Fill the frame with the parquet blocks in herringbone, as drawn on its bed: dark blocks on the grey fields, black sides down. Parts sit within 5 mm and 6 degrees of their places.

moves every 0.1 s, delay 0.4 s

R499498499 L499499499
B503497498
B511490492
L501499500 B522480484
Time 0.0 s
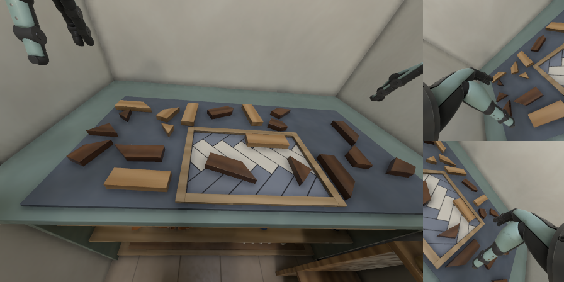C543 R584525301500600500482500598080t513490603i518589604m503590605e629518228 L457513301500600500518500402081t513510603i518411604m503410605e403501245 E489519

B532471477
B538465473
R504501501 L504499502 B541462470
B541461469
B539464471
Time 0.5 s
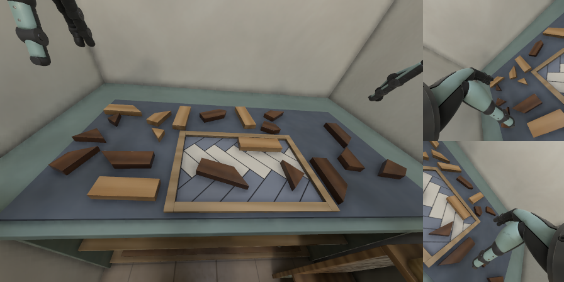C543 R584524302500600500482500598080t513490603i518589604m503590605e629518229 L457513302500600500518500402081t513510603i518411604m503410605e402502244 E489519

B533470476
B525477482
B515486489
hold
hold
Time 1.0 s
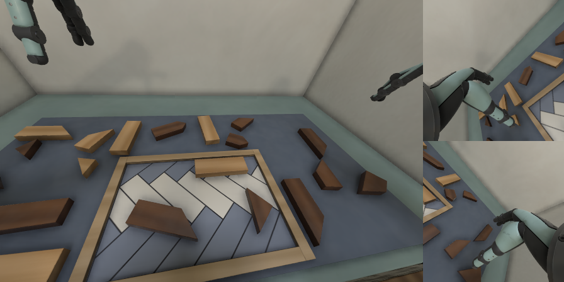C543 R584525300499600500482500598080t513490603i518589604m503590605e627517226 L457512301500600500518500402081t513510603i518411604m503410605e400501241 E489519

hold
hold
hold
hold
hold
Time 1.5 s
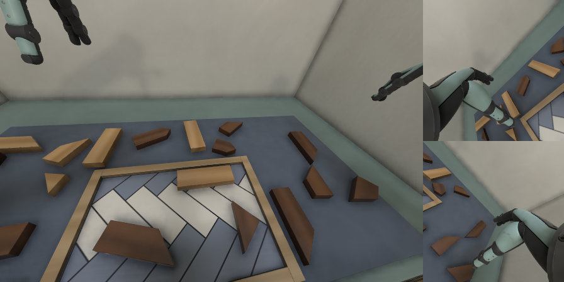C543 R584524300500600500482500598080t513490603i518589604m503590605e629518228 L457512301500600500518500402081t513510603i518411604m503410605e402501245 E489519

hold
hold
hold
E502506
E512526
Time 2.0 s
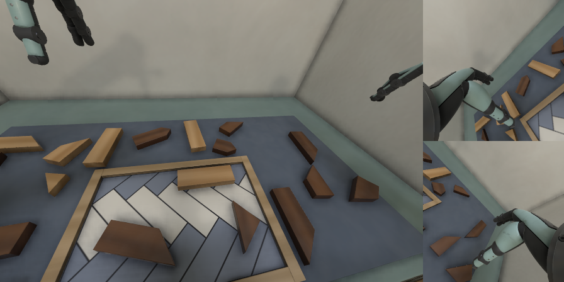C543 R584525301500600500482500598080t513490603i518589604m503590605e629517228 L457513301500600500518500402081t513510603i518411604m503410605e403501245 E489519

E525556
E536581
E539588
E532572
E519543
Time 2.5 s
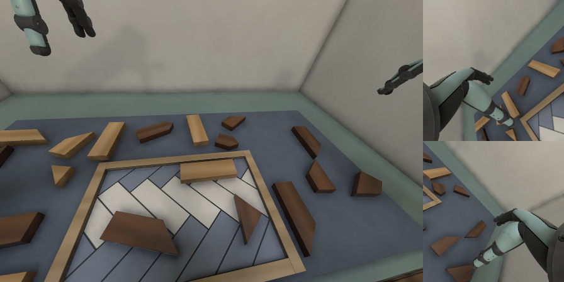C547 R586523299500600500484500599080t513490603i518589604m503590605e629516225 L459511303500600500516500401081t513510603i518411604m503410605e403500248 E490523

hold
hold
hold
hold
hold
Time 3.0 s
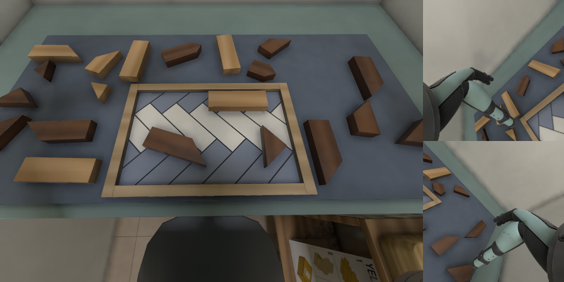C569 R596517291500600500499500600080t513490603i518589604m503590605e628509211 L471505314500600500501500400081t513510603i518411604m503410605e408493268 E500544

hold
hold
hold
Li501500500m501500500
Li502500500
Lm502500500
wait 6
Ri501500500m501500500
Ri502500500
Rm502500500
hold
hold
hold
hold
R499497498 L499497498
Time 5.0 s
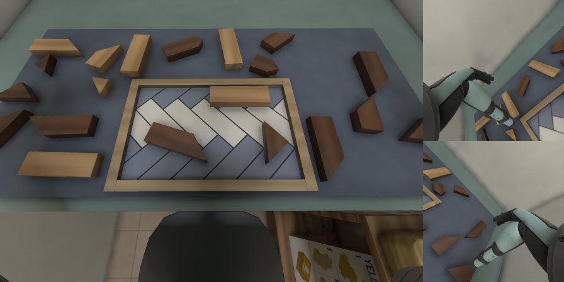C569 R596517291500600500500500600080t513490603i520589604m505590605e628509211 L472504314500600500500500400081t513510603i520411604m505410605e408493268 E500545

R499491497e497488495 L499491497e500491495
R499484496501500500500e495475489 L499484496501500500500e500480490
R499478495e496467489 L499477494e500473488
R499475496501500500500e497465492 L499474495501500500500e501471488
R499472498e498466497 L499472498e503471489
R500474500e500470500 L499475500e503474492
R500477501e501473501 L499477501e503475493
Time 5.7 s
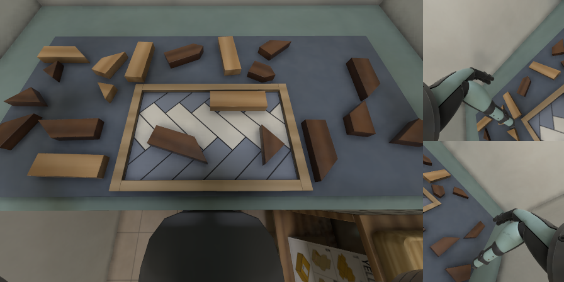C568 R596517292500600501500499600080t513490603i520589604m505590605e626509210 L472505316500600501500501400081t513510603i520411604m506410605e408493268 E500545

R499478500e502476501 L499478500e502476493
R499479499e503478502 L499479499e502478493
R499479498e503480503 L499480499e502478494
R499479499e504482505 L499480499e502479495
R499480500e504483505 L499481500e502479495
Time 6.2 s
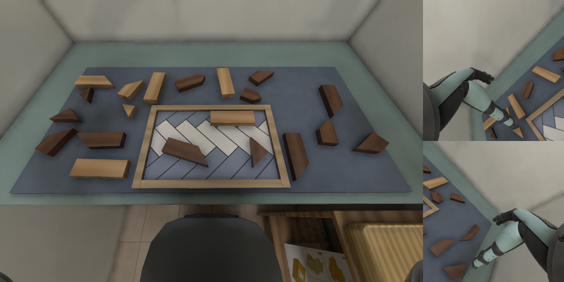C563 R596521303499600501500499600080t513490603i520589604m505590605e625509217 L472509326500600501500501400081t513510603i520411604m506410605e409495272 E500545

R499481500e502481503 L499480500e503479495
R500481499e499476499 L499480500e503480496
R500480499e495469494 L499481500e503481497
R499480499500500500500e491462491 L499481500e503481497
R498483500e490461491 L498484501500500500500e502481497
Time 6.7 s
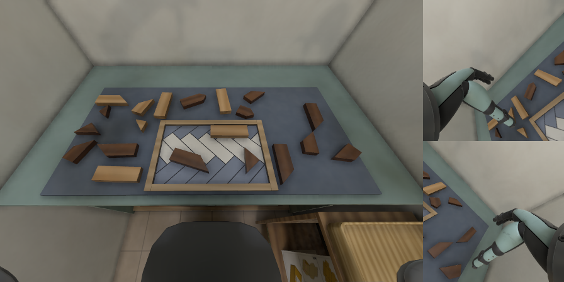C558 R596526312500600501500499600080t513490603i520589604m505590605e626513227 L472514335500600501500501400081t513510603i520411604m506410605e410498277 E500545

R498489500e492467493 L498490501e501484498
R499496500500500500500e494481497 L499496501499500500500
R500499500
R500499501500500500500 L499500501
hold
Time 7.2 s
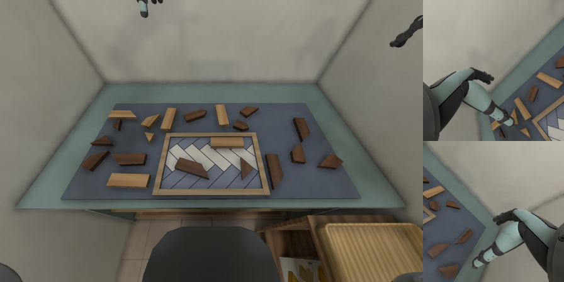C555 R596531320500600500500500600080t513490603i520589604m505590605e623510231 L472519344500600501500501400081t513510603i520411604m506410605e412501282 E500545

hold
L500505492501501499500t500499500i500503501m500501500
L501517488501502499500t500494501i500509501m500507500
L502531485500503500500t500489501i500514501m500512500
L504542481500504500500t500487501m500512500
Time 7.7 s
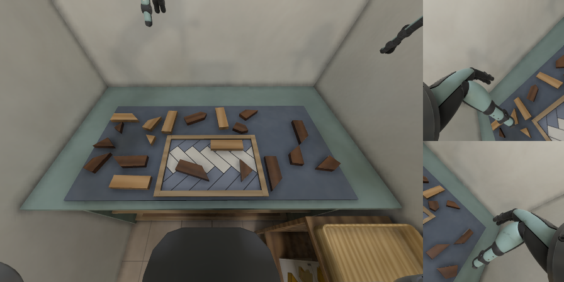C554 R596533322500600500500500600080t513490603i520589604m505590605e621507231 L472521345499600499500499400081t513510603i520411604m506410605e412501283 E500545

L505551478500505500500t500494500i500503500m500505500
L506556475499506500500t500495500i500502500m500505500
L506557473499506500500t500496500i500503500m500503500
L506557473500506500500t500486500i500508500m500507500
L506558474500506499500t500497500i500501500m500501500
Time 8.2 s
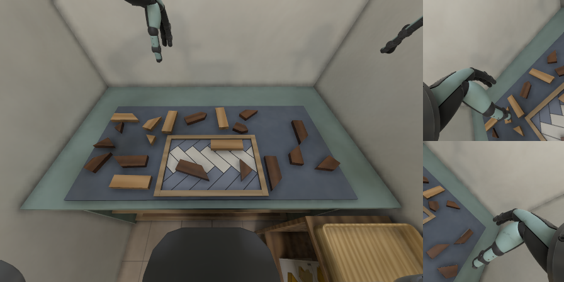C554 R596533322500600500500500600080t513490603i520589604m505590605e622507231 L474538338500600501495501400063t513499605i520424605m505422605e406505283 E500545

R499498498 L506559475500506499500t500502500
L507558474499506500500
L507558474499506500500
L506558474500506500500
L506557475500506499500
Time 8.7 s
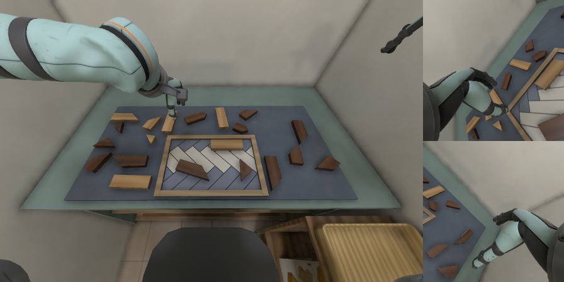C554 R596533322500600500500500600080t513490603i520589604m505590605e622507231 L477572324500600501483501401050t513490605i520429606m505427605e400517286 E500545

L505549478500505499500
L504539482500504500500
L503524488
L501512493500501500500
hold
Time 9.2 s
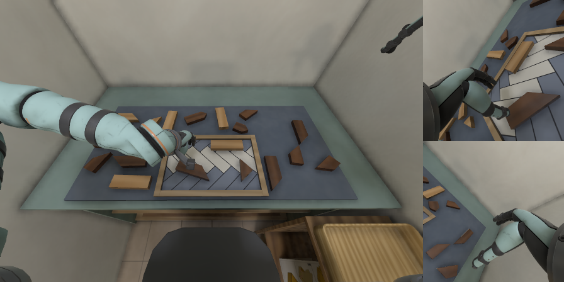C554 R596533322500600500500500600080t513490603i520589604m505590605e622507231 L481604311500600500472500404057t513495605i520427606m505426605e403537294 E500545

hold
hold
L499499499
L499500499
L499505500
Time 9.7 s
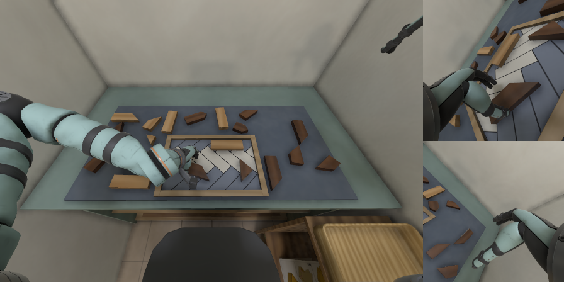C554 R596533322500600500500500600080t513490603i520589604m505590605e622507231 L483614306500600500469500405057t513495605i520427606m505426605e405548297 E500545

L498511500t500498500i500502500m500503500
L498513500t500496500i500504500m500505500
L499511499m500505500
L499507499t500496500i500504500m500505500
L499503499t500496500i500504500m500505500
Lt500496500i500504500m500505500
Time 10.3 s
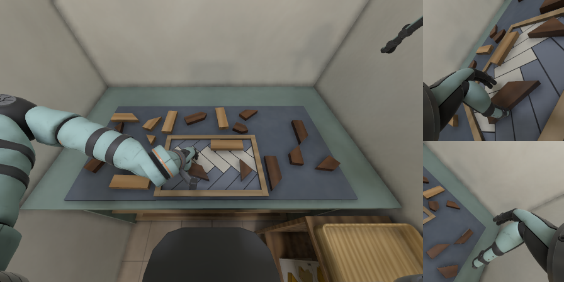C554 R596533322500600500500500600080t513490603i520589604m505590605e622507231 L482617307500600500469500405056t513495605i520427606m505426605e405550296 E500545

L500499499t500496500i500505500m500505500
Lt499500500i500505500m500502500
Lt500501500i500505500m500499500
Lt500495499i500502499m500502499
Lt501485498i500505499m500507498
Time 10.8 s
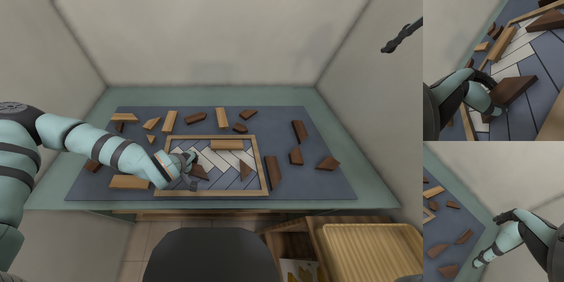C554 R596533322500600500500500600080t513490603i520589604m505590605e622507231 L482621307500600500469500405044t513490605i520433606m505434605e405554296 E500545

L499495499t502476495i499508498m500511497
L499491499i499510498
L499486499t502477495i499512498m499512497e499487500
L500482499e499483501
L500486498
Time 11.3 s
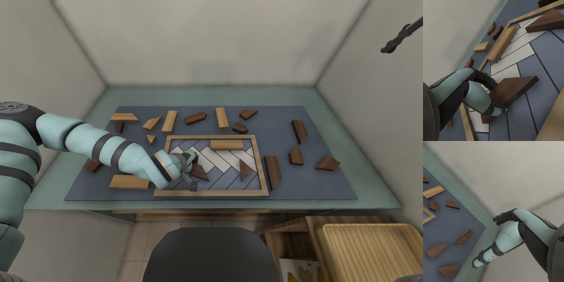C554 R596533322500600500500500600080t513490603i520589604m505590605e622507231 L482621307500600500469500405041t513489604i520436605m505435605e405554296 E500545

L499492499
hold
L499498499
hold
hold
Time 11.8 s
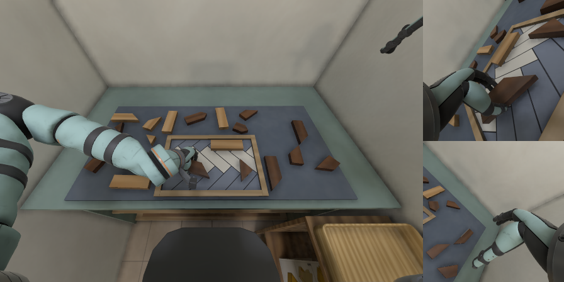C554 R596533322500600500500500600080t513490603i520589604m505590605e622507231 L482615307500600500469500405039t513488604i520436605m505436605e405548297 E500545

hold
hold
L499497498
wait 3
L501493498500507500500
L504488497500515500500
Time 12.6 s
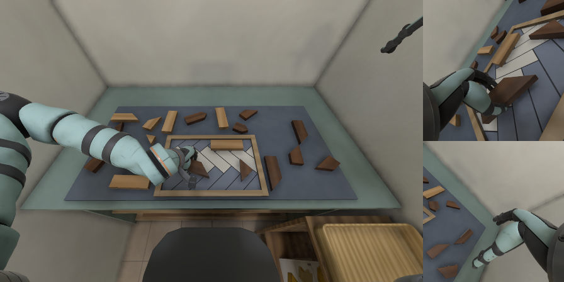C554 R596533322500600500500500600080t513490603i520589604m505590605e622507231 L482614306500600500469500405039t513488604i520436605m505436605e404547296 E500545

L506491495500524500500
L508496494501532500500
L510498493501539500500
L512499492500543500500e498483497
L512499492500544500500e508475502
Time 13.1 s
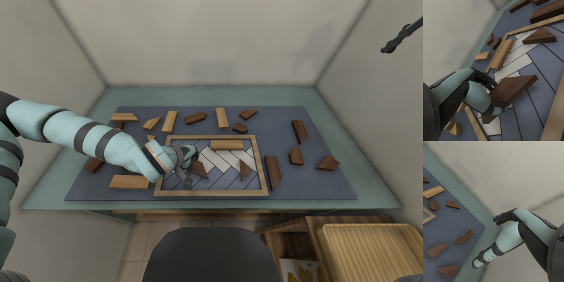C554 R596533322500600500500500600080t513490603i520589604m505590605e622507231 L484612306500600500454500411039t513488604i520436605m505436605e403545295 E500545

L512498492500544500500e517470506
L511498492500541500500e525468509
L510499494501537500500e521485509
L511501495501537500500e512516510
L512501493500541500500
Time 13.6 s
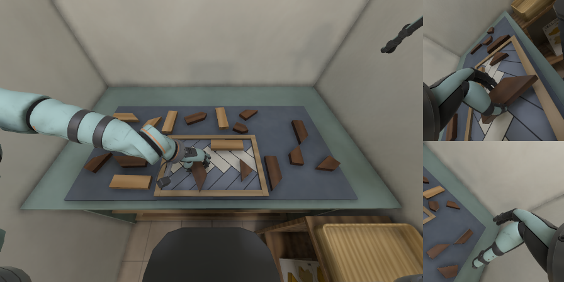C554 R596533322500600500500500600080t513490603i520589604m505590605e622507231 L490612302499600501405500469039t513488604i520436605m505436605e400538293 E500545

L511501492500541499500
L509501493500535498500
L507502494500525499500
L504501496500515500500
L501500497500507500500
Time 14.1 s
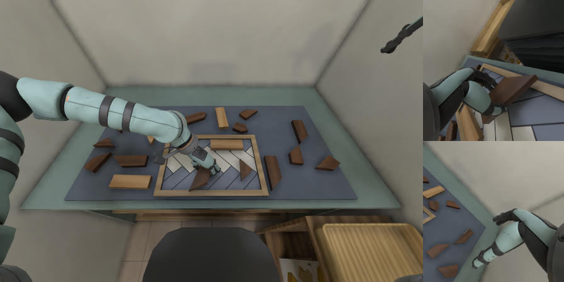C554 R596533322500600500500500600080t513490603i520589604m505590605e622507231 L496612299500600503409499542039t513488604i520436605m505436605e409538298 E500545

hold
hold
hold
Lt500477495m500511497
L499502499
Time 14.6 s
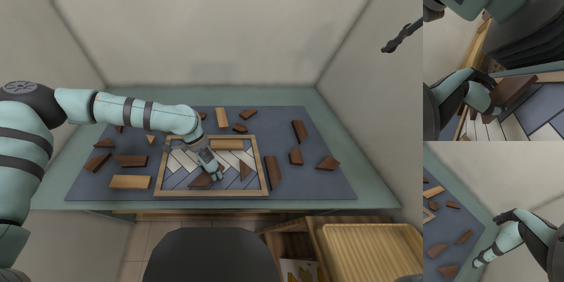C554 R596533322500600500500500600080t513490603i520589604m505590605e621507231 L499614297502600502429500571039t513488604i520436605m505436605e416546302 E500545

L499509500
L499513500e503507501
L499513500501500500500
L499509499
L499505498
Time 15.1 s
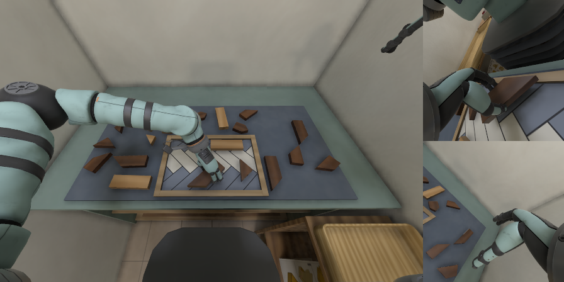C554 R596533322500600500500500600080t513490603i520589604m505590605e621507231 L499615297502600502429500570039t512488604i520436605m505436605e416547302 E500545

L499503498
L498501497
Lt503477495
hold
hold
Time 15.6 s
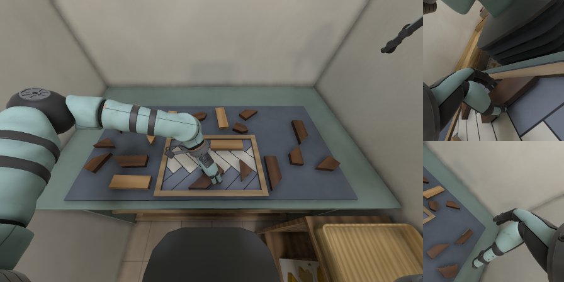C554 R596533322500600500500500600080t513490603i520589604m505590605e622507231 L499621297502600502429500570039t512488604i520436605m505436605e417550302 E500545

hold
Re501502503
Re505508506
Re506510507 L499499499
hold
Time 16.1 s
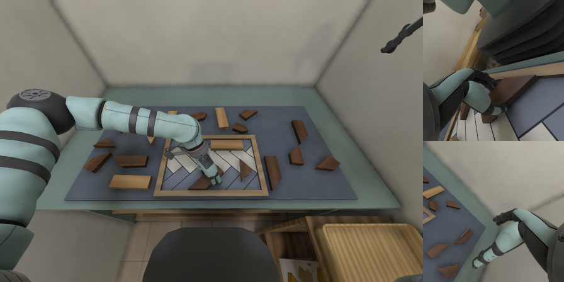C554 R596533322500600500500500600080t513490603i520589604m505590605e622507231 L499621297502600502429500570039t513488604i520436605m505436605e417550302 E500545

hold
hold
R500506496500496500500t500501500i500497501m500499500 L499498499500501499500t502479496i499510498
R501516494500491500500t500506501i500491501m500493500 Lt501491499i499505499m500505499
R501527494500485500500t500511501i500486501m500488500e525556517 L500499499500500500500t500501500i500499500m500499500
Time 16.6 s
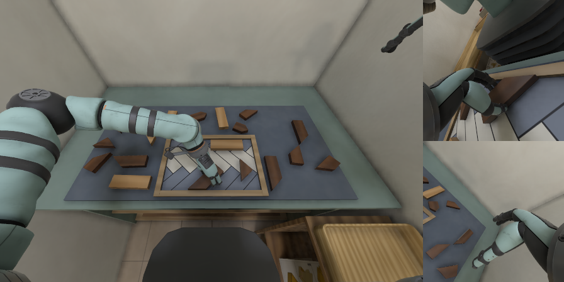C554 R596533322500600500500500600080t513490603i520589604m505590605e624510233 L499621297502600502429500570039t513488604i520436605m505436605e417550302 E500545

R502537496500479500500t500513501m500488500
R503546498500475500500t500506500i500497500m500495500 L500497499t500501500i500498500m500498500
R502550500500473499500t500505500i500498500m500495500 L499494499t500501500i500498500m500498500
R501550505500473499500t500504500i500497500m500497500e499554515 L498491499t500503500i500496500m500496500
R501550510499473500500t500514500i500492500m500493499e494550518 L497490499500499500500t500506500i500493500m500493500
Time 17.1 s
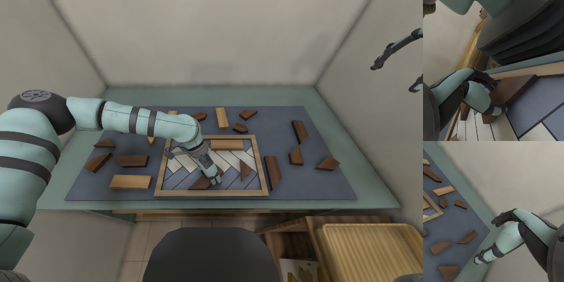C554 R597542321500600500482500598069t513497604i520578606m505581605e631525237 L499622297503600502429500571042t513490604i520435605m505435605e417551302 E500545

R502550515499472500500t500503500i501500500m500499500e490544521 L491492503500496500500t500504500
R503550520500472499500t500498500i500502500e485540527 L483494508500491500500
R502550525501472499500 L473494513500485500500
R502549529501472499500 L463492517500480500500
R502549534501473499500 L455490520499476500500
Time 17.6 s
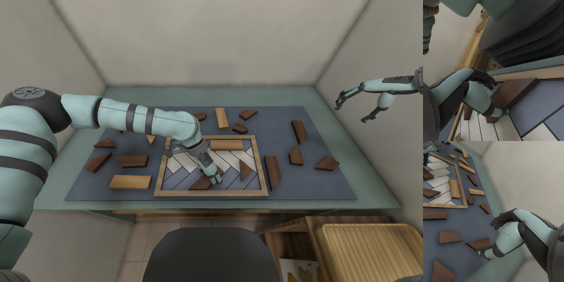C554 R599571324499600500436500576050t513509605i520571606m505573605e633560246 L498618297503600502428500570052t513494605i520429605m505429605e416549302 E500545

R502548537501474499500 L450490523499474500500e461485471
R502542536501477499500 L449490525499473500500
R502533531501481499500 L450489524499473500500
R501520520501488498500 L450489524500472500500
R500508509501494498500 L450489524500472501500
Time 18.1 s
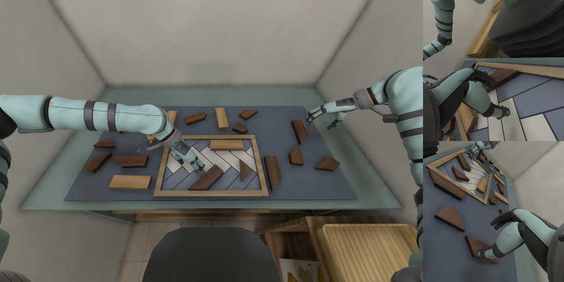C554 R601600341499600500405499532057t513505605i520574606m505574605e622577264 L479614307502600502408501540055t513495605i520427605m505427605e398544292 E500545

R501501502 L450489523499473501500
R501498499500500499500 L450490523499473500500e486491477
R501498499 L451490524500473500500e490490479
L452489525500473500500e493493484
L457491521500477500500e495496488
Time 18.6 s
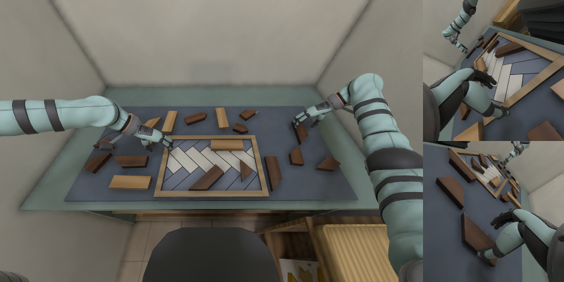C554 R601614353500600500400500506057t513505605i520574606m505574605e606575284 L451609321501600502401501487055t513495605i520427605m505427605e381537273 E500545

L466492517500482501500
L478494510500488501500
L489496504500493500500
L496498501
hold
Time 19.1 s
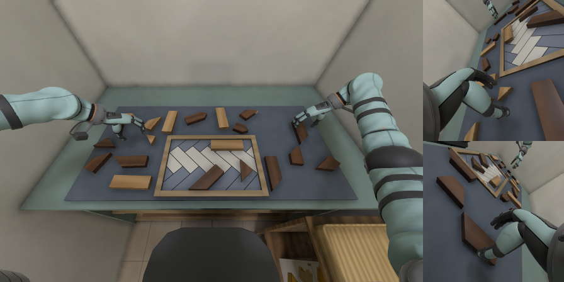C554 R601614353500600500400500507057t513505605i520574606m505574605e605575285 L426604334501600501418501443055t513495605i520427605m505427605e375533262 E500545

hold
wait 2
R500497497 L501498499
L502498499
R499497497
hold
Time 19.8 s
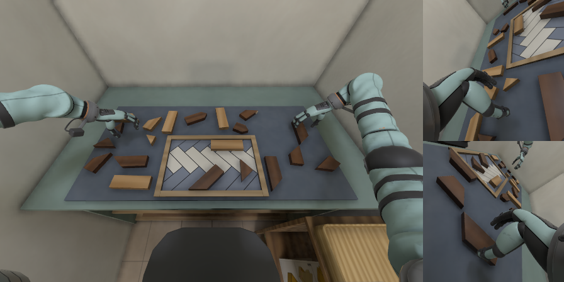C554 R602614353500600500400500507057t513505605i520574606m505574605e606575285 L421604336501600500424501435055t513495605i520427605m505427605e375532260 E500545

hold
R501506500
R501514501t500502500i500498500m500497500
R500514501t500504500i500496500m500495500
R500511499m500495500
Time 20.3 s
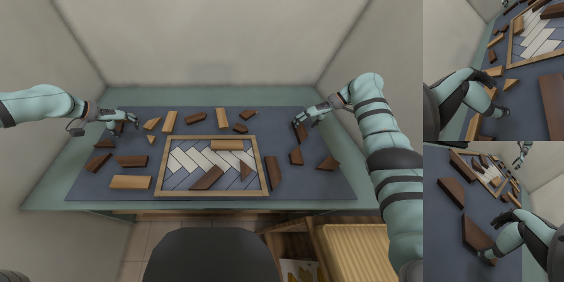C554 R601614353500600500400500507057t513505605i520574606m505574605e606575284 L421604336501600500424501435055t513495605i520427605m505427605e375532260 E500545

R500507498t500504500i500496500m500495500
R500503498t500504500i500496500m500495500
Rt500504500i500496500m500495500
Rt500504500i500495500m500495500
Rt500504500i500495500m500499500
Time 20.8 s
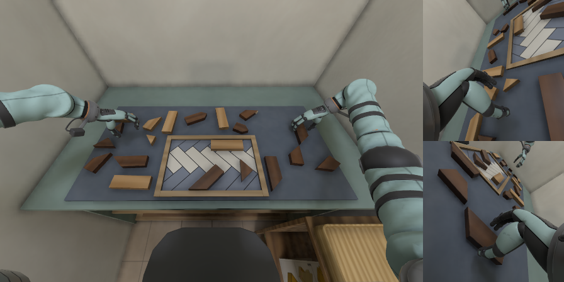C554 R602620353500600500400500507050t513508605i520571606m505570605e604576286 L421604336501600500424501435055t513495605i520427605m505427605e375532260 E500545

Rt500499500i500495500
Rt500503499i500498499m500497499
Rt501512498i500495499m500493498
R499495499t501522496i499492498m500490497
R499490499t501523495i499490498m500490497
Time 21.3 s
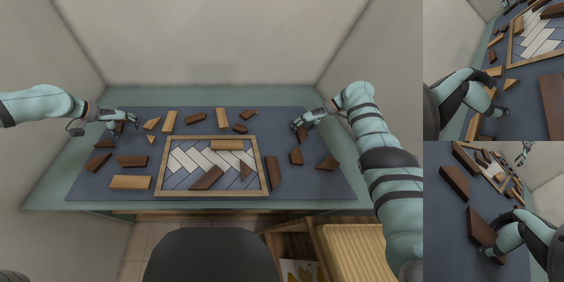C554 R602621353500600500400500507042t513511605i520565606m505565606e604576286 L421604336501600500424501435055t513495605i520427605m505427605e375532260 E500545

R500484498t501523495i499489498m499488497
R500480498
R500484498
R499491498
hold
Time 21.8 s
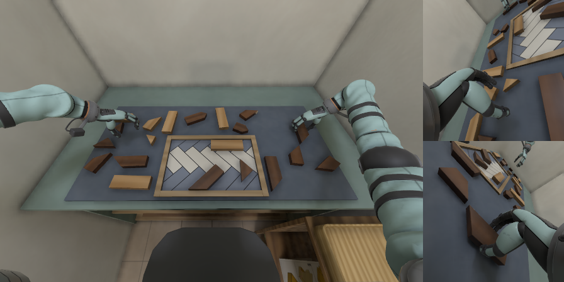C554 R602620354500600500400500507039t513512604i520564605m506564605e604576286 L421604336501600500424501435055t513495605i520427605m505427605e375532260 E500545

hold
hold
hold
hold
Re504493500
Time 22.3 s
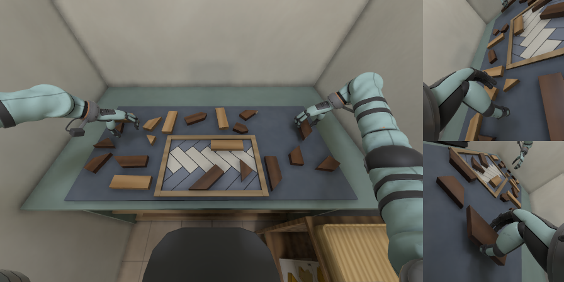C554 R602614353500600500400500507039t513513604i520564605m505564605e605574285 L421604336501600500424501435055t513495605i520427605m505427605e375532260 E500545

Re508488499
Re507486499
Re506486500
Re505486501
Re503486502
Re501488502
hold
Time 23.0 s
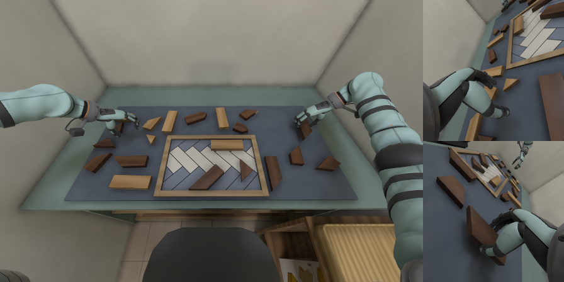C554 R602614353500600500400500507039t513513604i520564605m505564605e609570284 L421603336501600500424501435055t513495605i520427605m505427605e375532260 E500545

hold
hold
R492492495500502500500 L508500504500495500500t500501500i500499500m500499500
R482487491500504500500 L518502510500488500500
R471491485501505500500 L530503517500481501500
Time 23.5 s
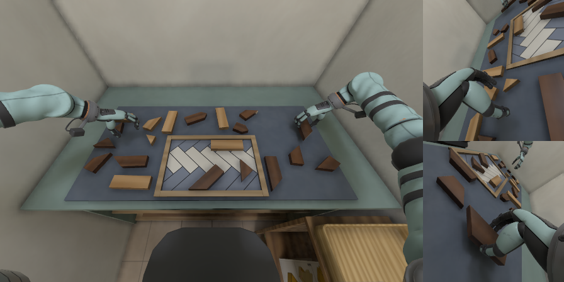C554 R602614353500600500400500507039t513513604i520564605m505564605e611564284 L421603336501600500424501435055t513495605i520427605m505427605e375532260 E500545

R461496480501506501500e519499478 L539504523500476501500
R457498478500507501500 L544505525500473500500
R456499477500507501500 L545505526501472500500
R453498477500508501500 L547506529502471500500e542506545
R449498475500509501500 L551507531502468500500e553508547
